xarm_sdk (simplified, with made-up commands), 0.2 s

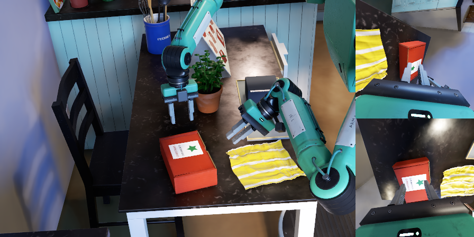R 640 82 155, -1 14 -99, -96 -26 -2, 50. L 483 204 156, 76 10 -64, 64 8 77, 18. Base. Camera 558 1400 1043, 6 -83 -56, -100 -2 -8
right.set_servo_cartesian([640.4, 82.0, 154.9, -178.6, 7.7, -74.7])
right.set_gripper_position(389)
left.set_servo_cartesian([482.9, 204.3, 155.9, 130.1, 0.2, 97.4])
left.set_gripper_position(141)
base.move(0.0, 0.0, 0.0)

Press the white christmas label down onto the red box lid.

right.set_servo_cartesian([653.5, 48.7, 172.7, -180.4, 7.3, -74.9])
left.set_servo_cartesian([483.1, 204.6, 155.7, 130.1, 0.2, 97.4])
